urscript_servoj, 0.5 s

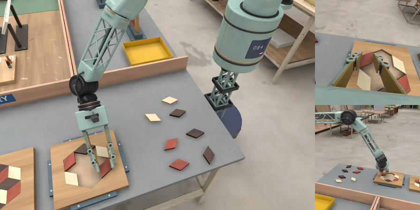R joints 79 80 66 -112 -49 46, 445 -926 58, 71 1 -70, 1 -100 0, 46. Torso joints 345. Base. Camera 892 -891 928, -60 25 -76, 34 94 5
servoj([1.3850, 1.3950, 1.1596, -1.9593, -0.8598, 0.8073])
rq_move(189)
set_torso([0.345])
set_base([0.000, 0.000, 0.0000])

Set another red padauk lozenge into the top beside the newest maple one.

servoj([1.3843, 1.3978, 1.1599, -1.9573, -0.8573, 0.8050])
rq_move(202)
set_base([0.000, 0.000, -0.0001])
